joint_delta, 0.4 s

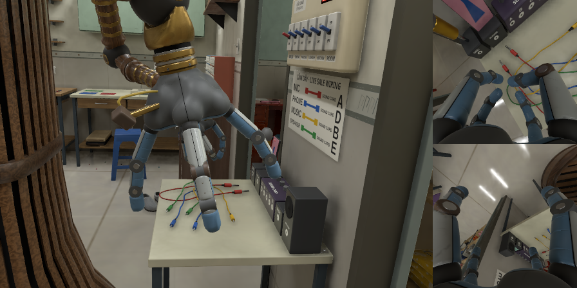R joints 107 76 -128 133 43 -63 -50, 398 -458 1048, 25 0 -97, 1 100 0, 195, tips 0 -110 179, 109 0 179, 0 109 179, -109 0 179. L joints 92 40 -145 116 -7 -66 161, 478 166 892, 52 -1 -85, 9 -99 7, 23, tips 0 21 163, 18 0 175, 0 -21 163, -51 0 181. Torso joints 613. Base. Camera 356 -945 1248, 11 96 -26, 99 -10 4

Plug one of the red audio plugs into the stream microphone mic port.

Rt500500500i500500500m500500500r500500500 L511499483472480554521499t500500500i480500486m500500500r503500498 B500500500
